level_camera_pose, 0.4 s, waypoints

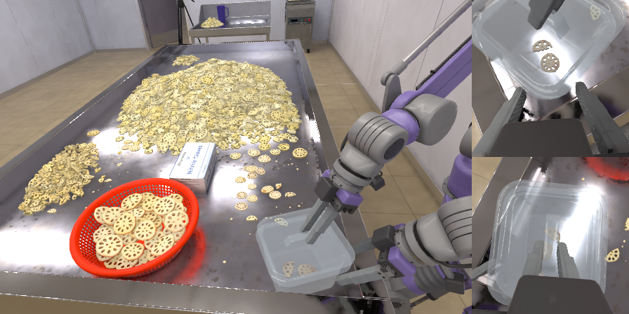R 124 467 369, -43 90 -10, -22 0 97, 17. L 196 508 320, -49 82 31, 53 0 85, 65. Camera 605, -4 58 82, 100 6 0
R531617342457590490478500597017 L549627330451582531553500585065

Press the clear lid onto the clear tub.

R530618343457590490478500597000
